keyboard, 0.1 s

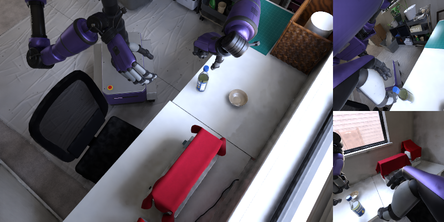R -60 1104 795, 72 69 10, 13 0 -99, 102, tips 26 18 218, 37 146 219, 7 146 219, -22 147 213, -48 151 191. L 255 1123 856, -2 100 0, 44 1 -90, 70, tips 27 -34 217, 41 -130 219, 11 -131 219, -17 -70 115, -37 -68 104. Camera 2155, 2 90 43, 100 -2 0

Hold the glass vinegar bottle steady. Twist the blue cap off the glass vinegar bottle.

R> d19 f14 w4 l1 L> a2 f1 s1 e4
